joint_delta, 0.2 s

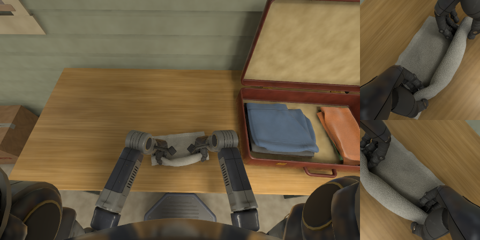R joints 37 -11 -46 96 2 -73 -9, 336 -88 826, -37 0 -93, 88 31 -35, 26, tips 15 27 124, 21 67 125, 4 67 125, -12 68 122, -28 70 109. L joints -1 -9 -14 98 5 -76 0, 314 87 828, -41 -1 -91, -87 30 39, 12, tips 15 -33 125, 21 -61 126, 4 -60 125, -13 -55 122, -28 -57 109. Torso joints 716. Base. Head 1 60. Camera 99 1 1561, 50 1 -87, 2 -100 0

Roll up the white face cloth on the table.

R499540478481523468531501t500500500m500500500l500500500 L502529500479514468502499t500500500i500501500m500500500r500501500l500501500 B500500500 E500499
